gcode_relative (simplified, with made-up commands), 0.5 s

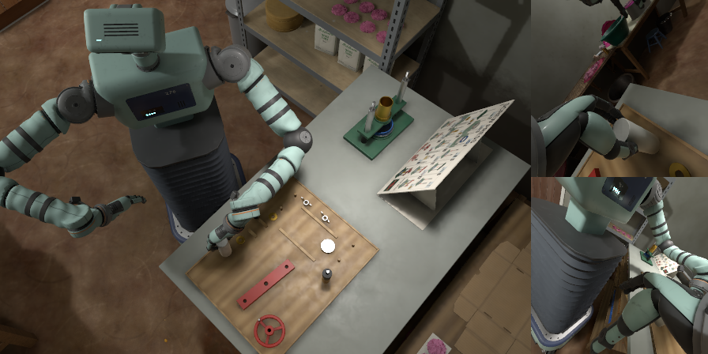R 311 -201 177, -27 0 -96, -25 97 7, 81, tips 13 -10 103, 18 89 104, 3 90 105. L 482 49 105, 0 0 -100, -22 97 0, 36, tips 13 -14 105, 18 -63 106, 4 -63 105. Base. Camera 976 129 1447, -44 8 -89, 28 96 -6

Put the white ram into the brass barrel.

T2 G91 G1 X0.3 Y0.5 Z0.5 A0.0 B0.0 C0.0 S17.8
T2 M100 (thumb) 1.0 -17.3 -4.9
T2 M100 (index) -0.9 10.4 -2.9
T2 M100 (middle) 0.0 3.2 -1.7
